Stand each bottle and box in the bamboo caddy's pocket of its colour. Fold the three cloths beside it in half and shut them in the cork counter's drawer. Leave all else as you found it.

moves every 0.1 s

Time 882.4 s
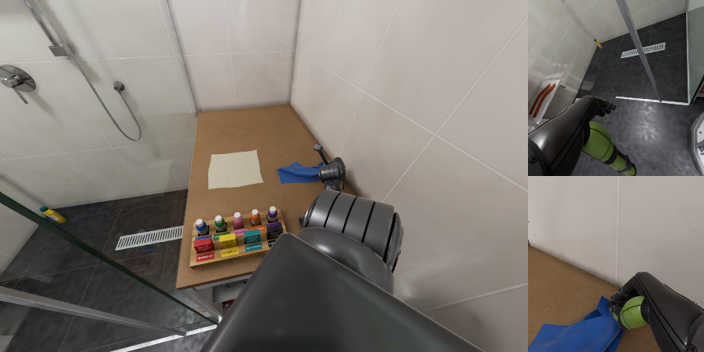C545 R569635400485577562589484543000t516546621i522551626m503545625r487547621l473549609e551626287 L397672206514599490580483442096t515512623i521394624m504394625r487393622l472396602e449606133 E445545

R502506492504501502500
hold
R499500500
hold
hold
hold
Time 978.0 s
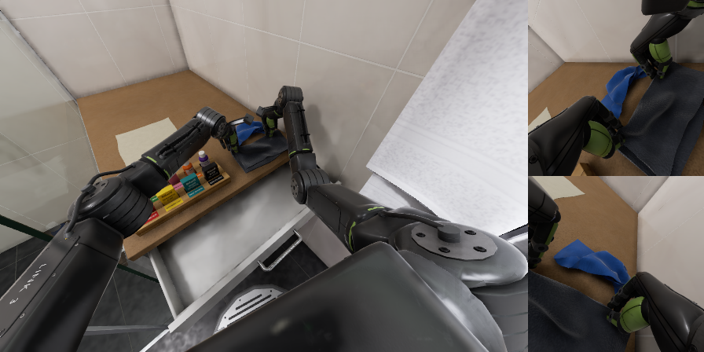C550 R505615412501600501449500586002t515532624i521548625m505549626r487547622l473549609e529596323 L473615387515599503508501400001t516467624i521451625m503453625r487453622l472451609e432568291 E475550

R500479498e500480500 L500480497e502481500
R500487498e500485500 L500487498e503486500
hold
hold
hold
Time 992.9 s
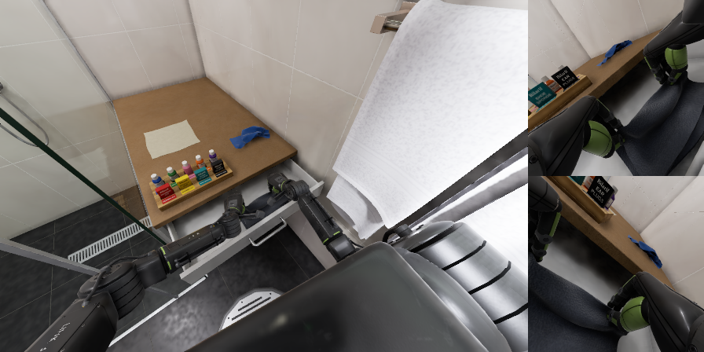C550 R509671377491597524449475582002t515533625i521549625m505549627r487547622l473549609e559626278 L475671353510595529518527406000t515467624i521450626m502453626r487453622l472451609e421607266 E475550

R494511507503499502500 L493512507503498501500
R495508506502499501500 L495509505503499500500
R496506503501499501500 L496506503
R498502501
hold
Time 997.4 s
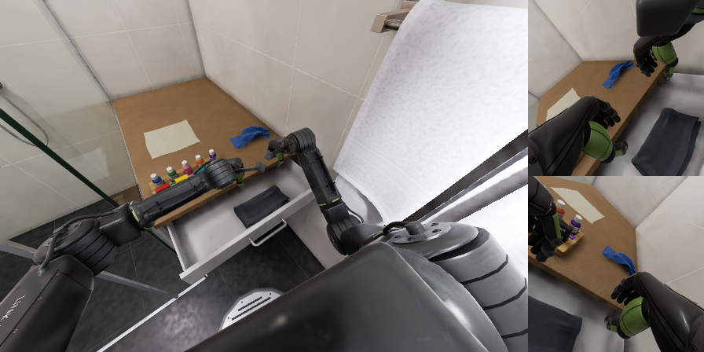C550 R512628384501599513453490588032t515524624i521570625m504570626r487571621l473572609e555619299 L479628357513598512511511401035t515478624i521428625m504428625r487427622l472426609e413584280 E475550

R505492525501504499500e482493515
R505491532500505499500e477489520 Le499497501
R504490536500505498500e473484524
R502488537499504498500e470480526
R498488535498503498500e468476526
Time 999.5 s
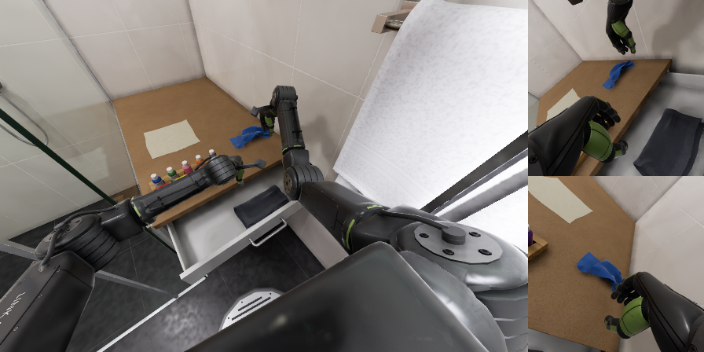C550 R504616416508600504455500589032t515524624i521570625m504570626r487571621l473572609e524592323 L478628360512599511511510401035t515478624i521428625m504428625r487427622l472426609e414582281 E475550

L494490525497501501500
L493488528497501501500
L493486529498500500500
L494484527498500499500
L494484524498501499500
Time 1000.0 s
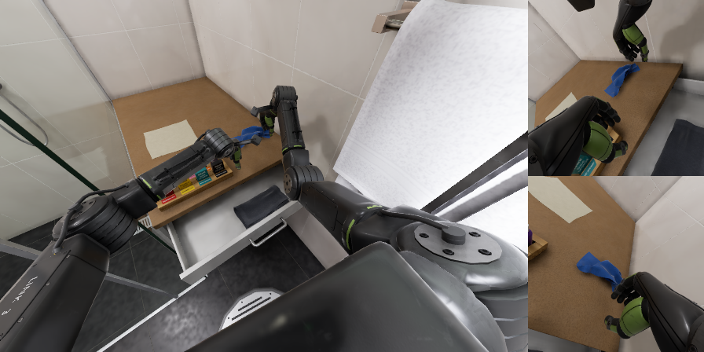C550 R504616416508600504455500589032t515524624i521570625m504570626r487571621l473572609e524592323 L475622376511599505510504401035t515478624i521428625m504428625r487427622l472426609e424574287 E475550

L495485520499501498500
L496488515
L498490510500500499500
L499493506500500499500
hold
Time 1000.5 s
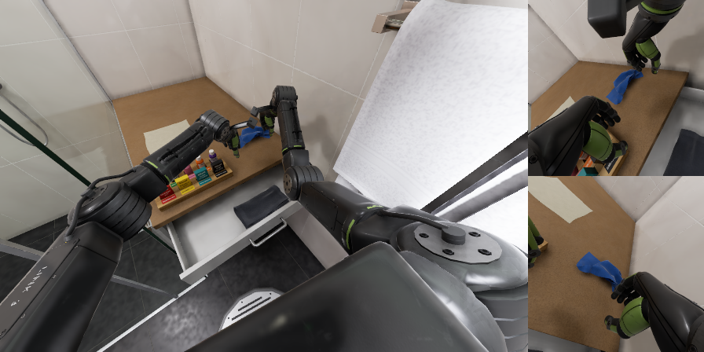C550 R504616416508600504455500589032t515524624i521570625m504570626r487571621l473572609e524592323 L474616384513599503509501400035t515478624i521428625m504428625r487427622l472426609e431569290 E475550

L499498499
hold
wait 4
L499499497
hold
hold
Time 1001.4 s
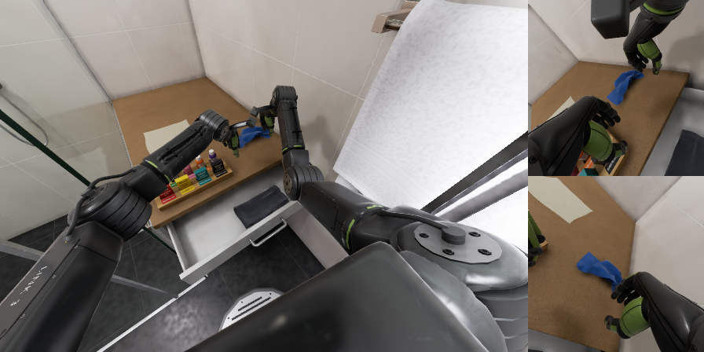C550 R504616416508600504455500589032t515524624i521570625m504570626r487571621l473572609e524592323 L474616384513599503509502400035t515478624i521428625m504428625r487427622l472426609e431569290 E475550

hold
B502500499
B509500498
B519500495
B528501493
L498501502 B536501491
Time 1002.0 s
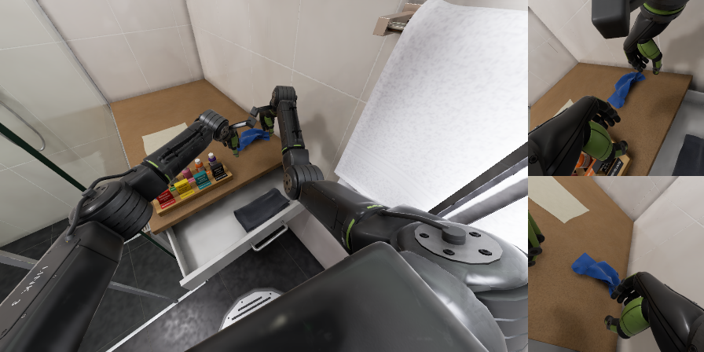C549 R504616417508600504455500589032t515524624i521570625m504570626r487571621l473572609e523592325 L473616385513599503509502400035t515478624i521428625m504428625r487427622l472426609e431569292 E475550

B542501489
B545501488
B546501488
B545501488
B542501489
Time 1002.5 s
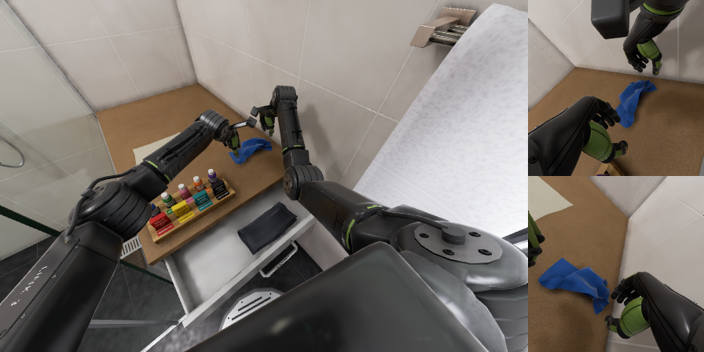C550 R505616416508600504455500589032t515524624i521570625m504570626r487571621l473572609e524592323 L474616384513599503509502400035t515478624i521428625m504428625r487427622l472426609e431569290 E475550

B537501490
B530500492
B522500494
B512500497
hold
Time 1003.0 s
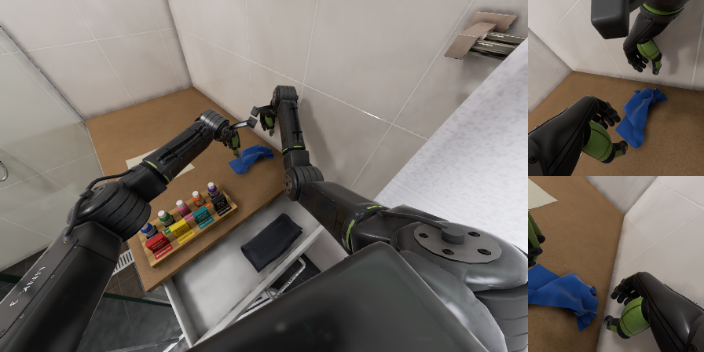C550 R505616415508600503455500589032t515524624i521570625m504570626r487571621l473572609e525592321 L474616383513599503508501400035t515478624i521428625m504428625r487427622l472426609e431569289 E475550

hold
hold
hold
hold
hold
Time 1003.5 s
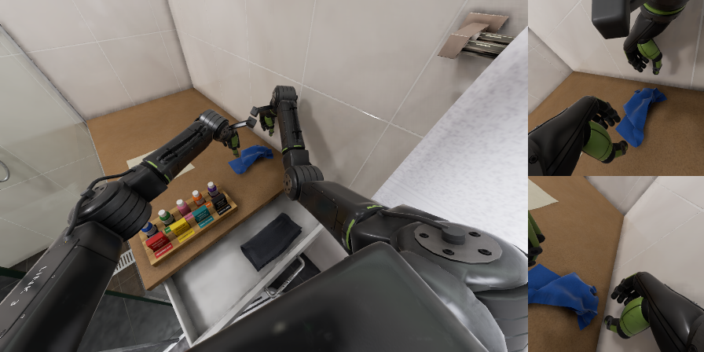C550 R504616416508600504455500589032t515524624i521570625m504570626r487571621l473572609e524592324 L474616384513599503509502400035t515478624i521428625m504428625r487427622l472426609e431569291 E475550

hold
hold
hold
hold
R494499504502498497500t500497500i500503500m500503500r500503500l500503500 L499499505500502501500
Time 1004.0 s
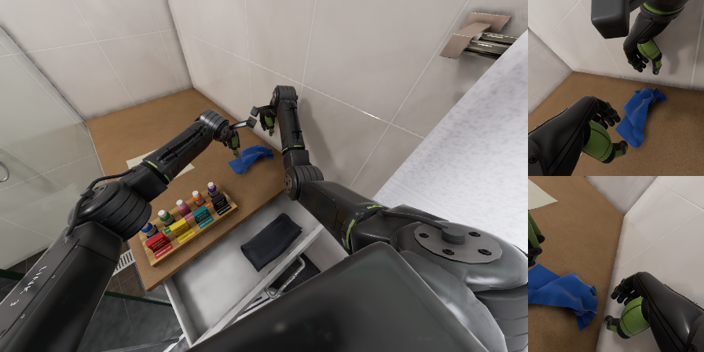C550 R504616416508600504455500589032t515524624i521570625m504570626r487571621l473572609e524592323 L474616384513599503509502400035t515478624i521428625m504428625r487427622l472426609e431569291 E475550

R489499508503496495500 L499498511500504501500e521487507
R492498506 L499498508
hold
hold
hold
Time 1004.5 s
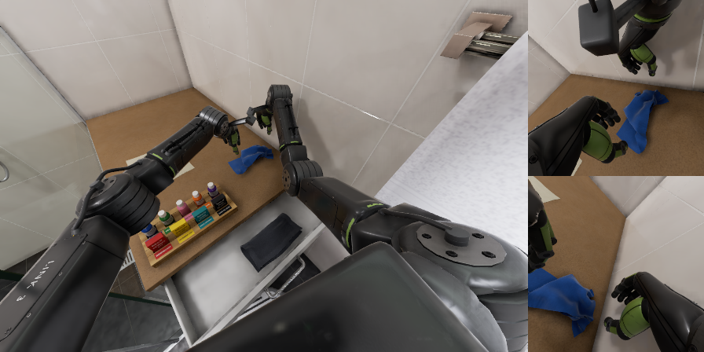C550 R502616419512599507452500588037t515521624i521573625m504573626r487574621l473575609e523589324 L473616388512599502505502400035t515478624i521428625m504428625r487427622l472426609e436565292 E475550

hold
hold
R500500498 L500500498
R500505498e500505501 L500506498e505506501
R499513498e500513502 L500513497e504515501
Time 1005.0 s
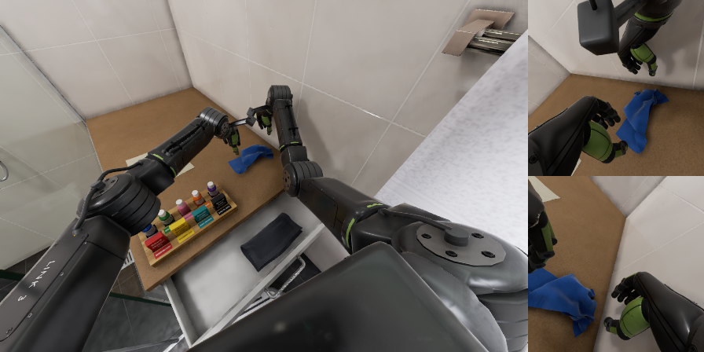C550 R502616419512599507452500588037t515521624i521573625m504573626r487574621l473575609e523588324 L473617388512599502505502400035t515478624i521428625m504428625r487427622l472426609e436564292 E475550

R499521498e500519501 L500520497e504521500
R500524499e500520501 L499524497e505523500
R500523499e500520501 L499524498e505522500
R500521498e500520501 L500521498e504521500
R500518498e500518501 L500517498e503520500
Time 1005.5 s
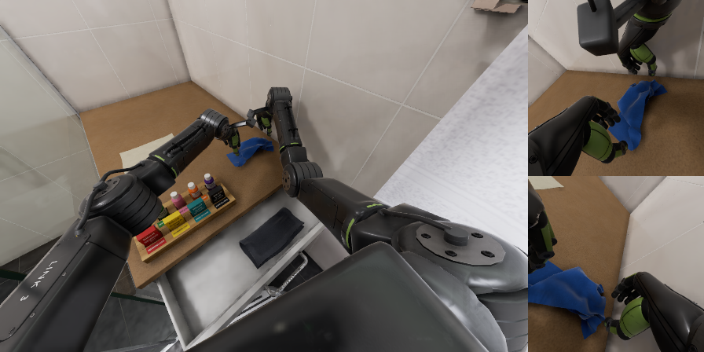C550 R502618419512599507452500588037t515521624i521573625m504573626r487574621l473575609e523589324 L474618388512599502505502400035t515478624i521428625m504428625r487427622l472426609e437565292 E475550

R499517498e500517502 L499517497e503520500
R499517498e500517502 L499517498e503519500
R500517499e501518502 L499517498e503519501
R500513499e500517503 L500513498e502518501
R500506499e500510502 L500506498e502511501
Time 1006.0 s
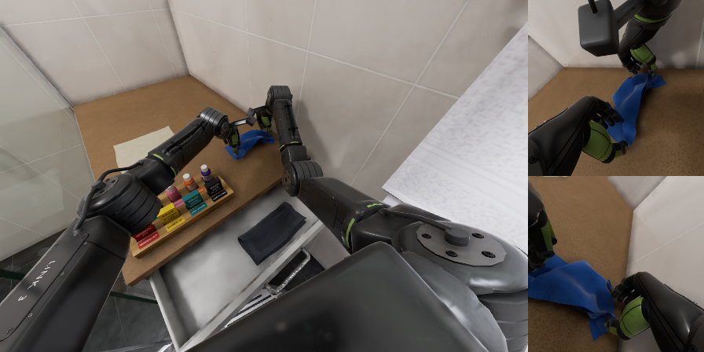C550 R502616419512599506452500588037t515521624i521573625m504573626r487574621l473575609e523588325 L474616388512599502505502400035t515478624i521428625m504428625r487427622l472426609e436565292 E475550

hold
hold
L499500497
hold
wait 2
R500499498
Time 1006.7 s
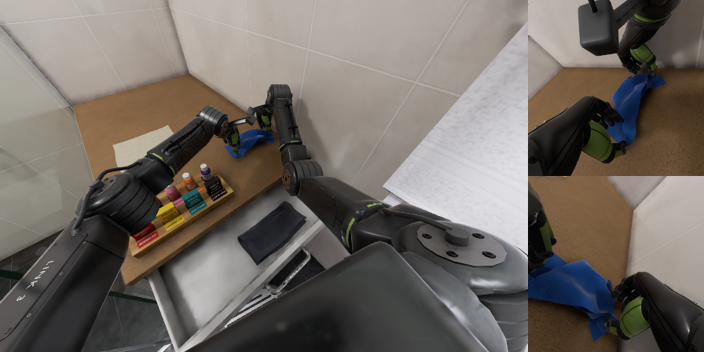C550 R502616419512599507452500588037t515521624i521573625m504573626r487574621l473575609e523589325 L473616388512599502505502400035t515478624i521428625m504428625r487427622l472426609e436565292 E475550

R500500498 L500500498
R499501498 L500501498
R499501498 L500502498
R499501498e500502501 L499502498e503503500
R500501499e500503501 L499502498e502504501
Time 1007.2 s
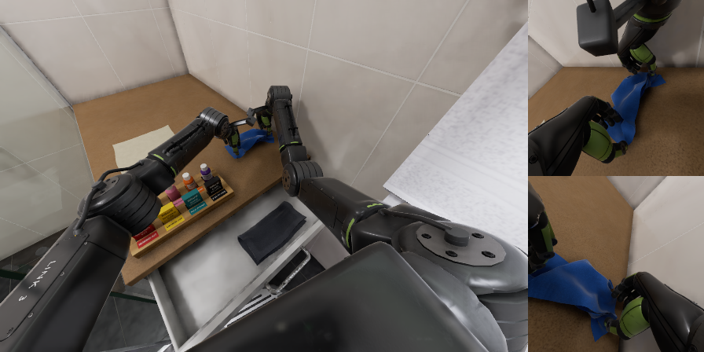C550 R502616419512599507452500588037t515521624i521573625m504573626r487574621l473575609e523589325 L474617388512599502505502400035t515478624i521428625m504428625r487427622l472426609e436566292 E475550

R500502499e500503501 L499502498e502504501
R500502499e500502501 L500502498e503504500
R499503498e500503501 L500502498e503505500
R499503498e500503501 L500503498
R500503498e500503501 L499504497
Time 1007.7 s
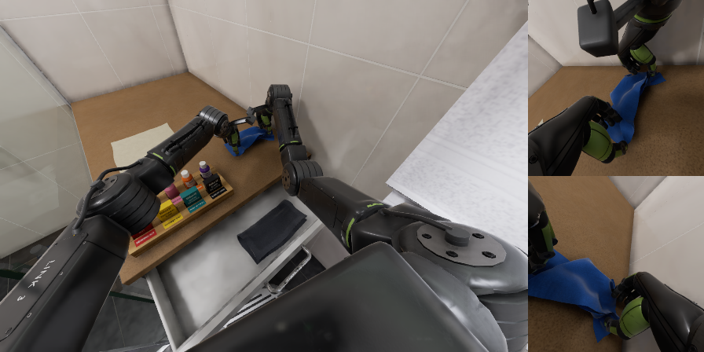C550 R502616419512599507452500588037t515521624i521573625m504573626r487574621l473575609e523589325 L473616388512599502505502400035t515478624i521428625m504428625r487427622l472426609e436565292 E475550

R500503499e501503500 L499504498
R500504499e500503501 L499504498
R500504499e500503501 L500503498
R499503498e501504500 L500503498
R500503498e500504501 L500503498
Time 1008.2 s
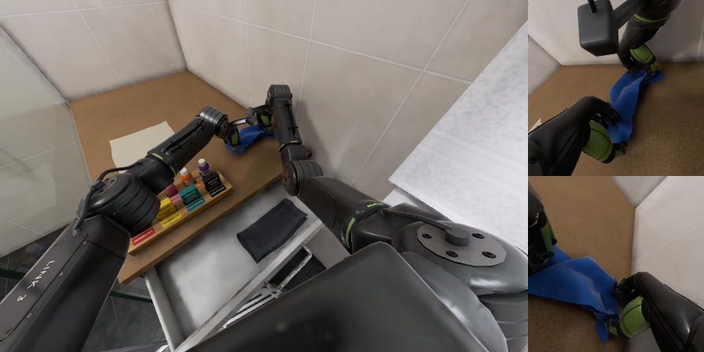C550 R501616419512599507452500588037t515521624i521573625m504573626r487574621l473575609e523589325 L473616388512599502505502400035t515478624i521428625m504428625r487427622l472426609e436565292 E475550

R500503498e500503501 L500503498
R499503499e500502501 L499503498
R500503499e500502501 L499503498
R500503499e501502501 L499503498
R500502498e501502501 L500502498
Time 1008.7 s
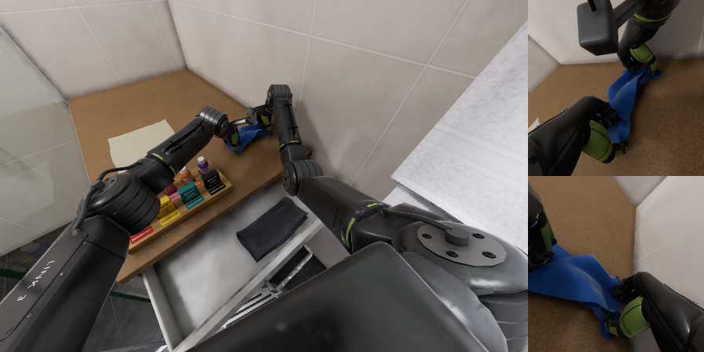C550 R501616420512599507452500588037t515521624i521573625m504573626r487574621l473575609e523589325 L473616388512599502505502400035t515478624i521428625m504428625r487427622l472426609e436565292 E475550

R500502498e500502500 L500501498
R500502499 L500502498
R500499499t500499501 L499498499
Li500498501
hold
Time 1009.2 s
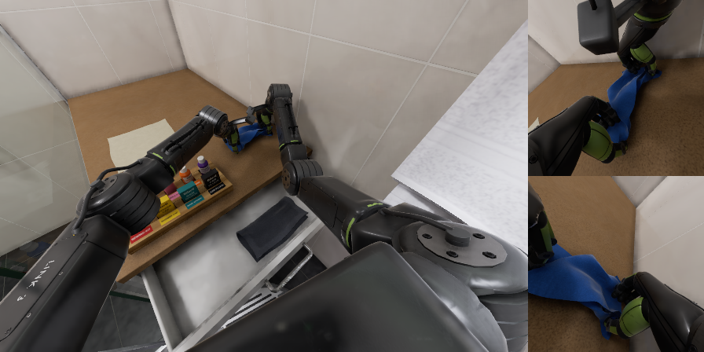C550 R501615420512599507452500588037t515521625i521573625m504573626r487574621l473575609e523589325 L473615388512599502505502400035t515478624i521428625m504428625r487427622l472426609e436565292 E475550

L500499498i500499500
hold
Rt500499500
Ri500501501 L500500498
R500500499
Rt499499499 L500501498
R500501499 Li500500501
Ri499502500 L500501498
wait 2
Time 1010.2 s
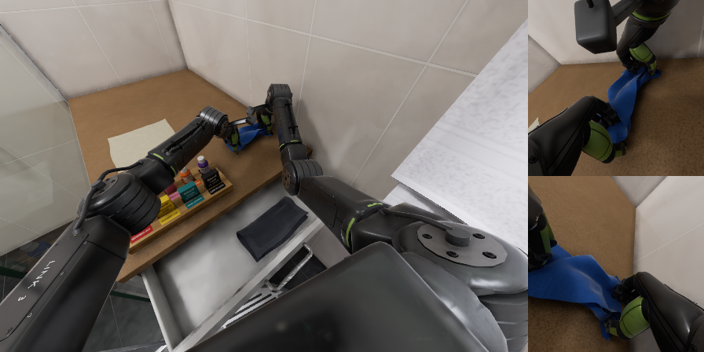C550 R501615420512599507452500587038t515520624i520572626m504573626r487574621l473575609e523589326 L474616389512599503505502400035t515479624i521429626m504428625r487427622l472426609e437565293 E475550

Ri500502500 Li501499500m499501500
hold
hold
Rt500504501i500496500m500494500r500495500l500495500 Lt500495500i500506500m500505500r500506500l500505500
Ri500495500
Rt500504500i500495500m500494500r500495500l500495500 Lt500495500i499507499r500506500l500505500
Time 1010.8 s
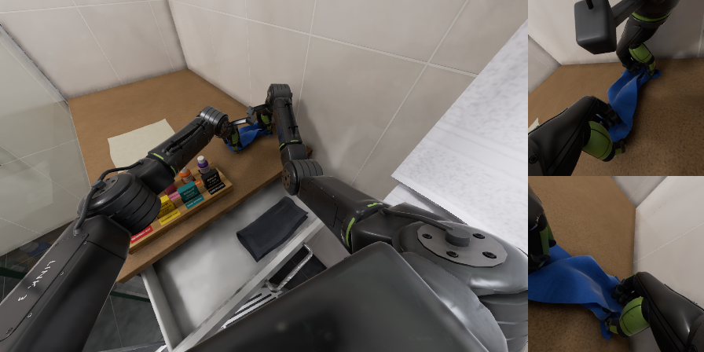C550 R501615420512599507452500587032t515522625i521571626m504568626r487569621l473571609e523589326 L474616389512599503505502400028t515474624i521434626m504429626r487433622l472430609e437565292 E475550

Rt500506500i500494500m500494500r500495500l500495500 Lt500496500i500507500m500506500r500506500l500505500
Ri500493500m500494500r500495500l500495500 Lt500496500r500506500l500505500
Rt500505500i500492500m500494500r500495500l500495500 Lt500496500i500505500m500506500r500506500l500505500
Rt500506500i500491499m500494500r500495500l500495500 Lt500496500i500507499m501507499r500506500l500506500
Rt500506500i500490499m500494500r500495500l500496500 Lt500496500r500506500l500506500
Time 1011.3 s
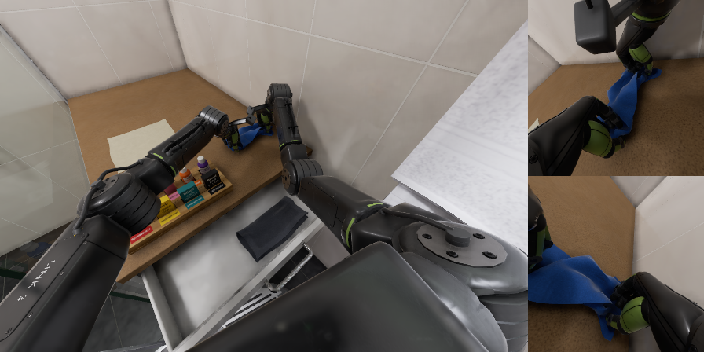C550 R501615420512599507452499588020t515529625i521567627m504560626r487563621l473564609e523589326 L474616389512599503505502400017t515469624i521442626m504432626r487441622l472437609e437565292 E475550

Rt500506500i500490499m500494500r500495500l500496500 Lt500496500i500505500m500507499r500506500l501506500
Rt500507500i500490499m500494500r500495500l500496500 Lt500496500i500504500r500506500l501506500
Rt500507499i500489498m500494499r500495500l500496500 Lt500495500i500505500m500505500r500506499l500506500
Rt500507499i500489498m500494499r500495500l500496500 Lt500495500i500505500m500505500r500506499l500505500
Rt500507499i500491499m500494499r500495500l500496500 Lt500494500i500506499m500506500l500506500
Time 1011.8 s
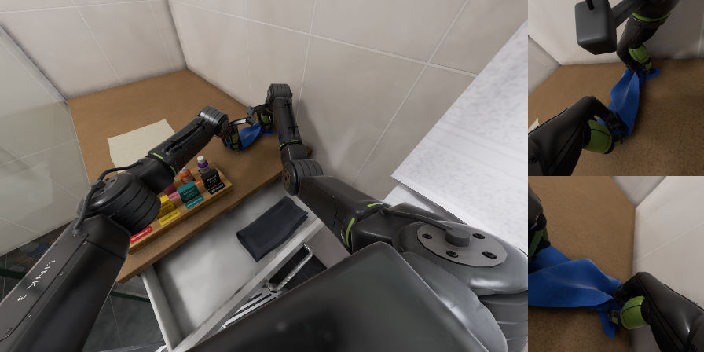C550 R502615420512599507452499588003t514536625i521555626m504552626r487555622l473558609e523589326 L474616389512599503505502400006t515464625i522448626m504437626r487450622l472447609e436565292 E475550

Rt501507499i500494499r500495500l500496500 L499501497t500494499m500507499
Rt501502499i500493498m500499499r500495500l500495500 Lt500492500m500507499
Rt502516495i499491497m501494497r500495500l500494500 Lt500495499m500505499
Rt503529488i498485493m501491495 Lt501483494i498510496m501506497
Rt505538481i497479490m501488494 Lt503471487i497517493m501510496
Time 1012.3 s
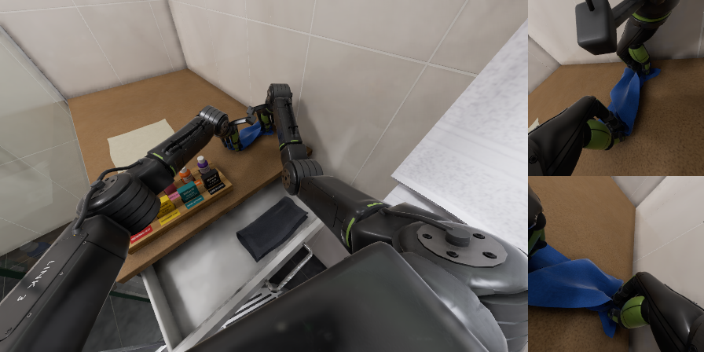C550 R502615420512599507452500588000t514537625i522552626m503551626r487547622l473550609e523588326 L474616388512599503505502400001t515462626i522449626m504444625r487452621l472451609e436565292 E475550

L499501498t505462480i497522489m501511495
hold
Rt506537482 Lt505464481i496523489m500507497
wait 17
R500499498e500498500 L499499498e501498500
R500492498e500491500 L499493498e501492500
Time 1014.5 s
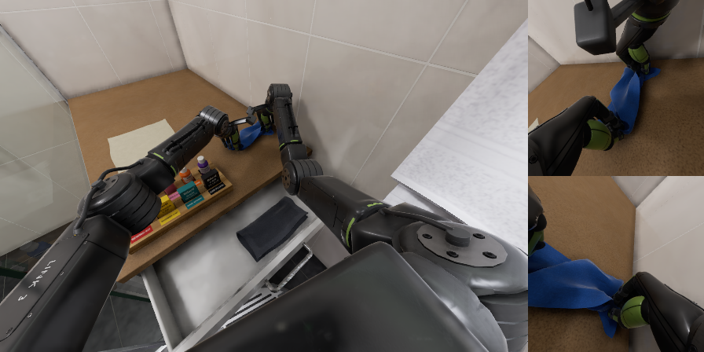C550 R502615420512599507452500588000t514537625i521552626m501551626r487547622l473549609e523589326 L474616388512599502505502400000t514459624i523448626m504445624r487452621l472451609e437565293 E475550

R500483499t506537482m504487494e500483500 L498483499e501485500
R499475499e500478501 L499475498t506467483e501480500
R499474498e500478501 L500474497e501479500
R500477498t506538481e500479501 L500478498e502480500
R500482498i498479490e501481500 L499483498e503482500
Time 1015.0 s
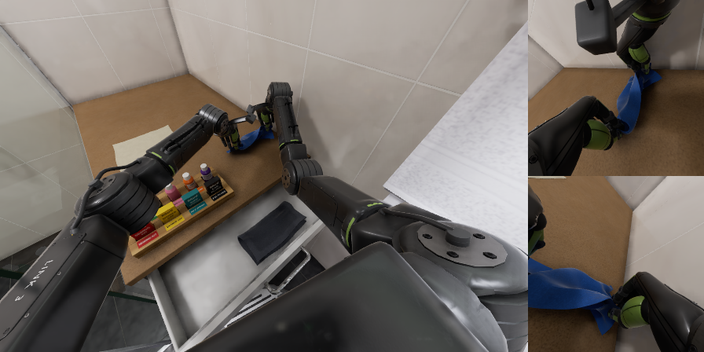C550 R502614420512599507452500588000t514537625i521552626m501551627r487547622l473549609e523588325 L474614388512599502505502400000t512456623i523448626m503444625r487452621l472451609e436565292 E475550

R499490498e501484499 L499490498m501508496e504487500
hold
L500499498
R500498499
R500496499
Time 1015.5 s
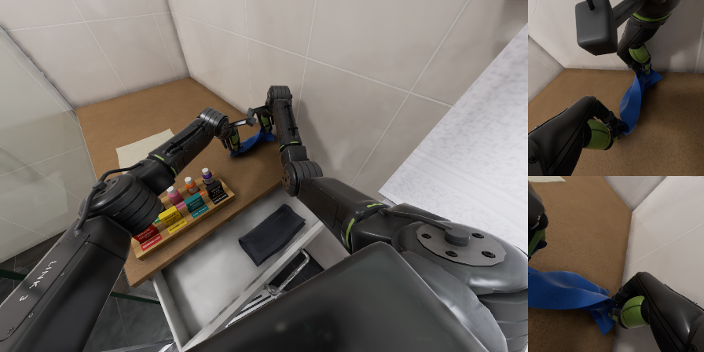C550 R502616419512599506452500588000t513537625i520552626m501551627r487547622l473549609e523589325 L474617388512599502505502400000t512456623i523448626m504444625r487452621l472451609e437566292 E475550

hold
hold
hold
R500496498 L499496498
R500489498e500490501 L499489498e502491500
R499480499e500481501 L500481497e502483500
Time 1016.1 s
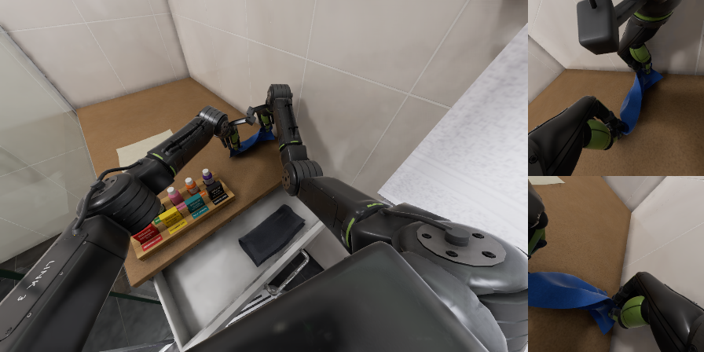C550 R502615419512599507452500588000t513537625i520552626m501551627r487547622l473549609e523590325 L473616388512599502505502400000t512456623i523448626m504444625r487452621l472451609e436566292 E475550

R499474499e500476502 L500475497e502478500
R500475498e500477502 L499475498e502478501
R500479498e500480501 L499479498e503481500
R500481498e501480501 L500481498e503483500
R500482498e501480501 L500481498e504483500
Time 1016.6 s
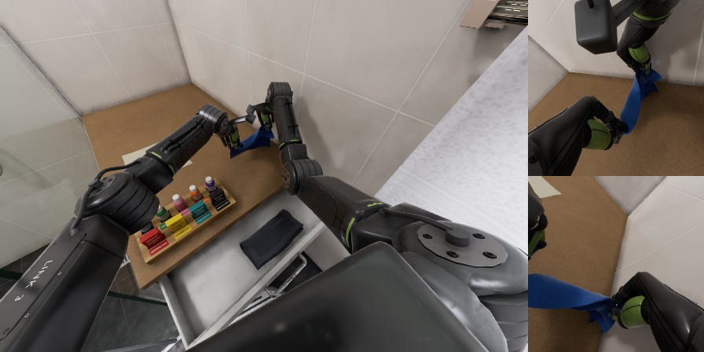C550 R502614419512599507452500588000t513537625i520552626m501551627r487547622l473549609e523589325 L474614388513599502505502400000t512456623i523448626m504444625r487452621l472451609e436566292 E475550

R500480498e500479501 L500480498e503481500
R500483498e500480500 L500484497e503482500
R499490498e501485500 L499490497e504488500
Re501492500
hold
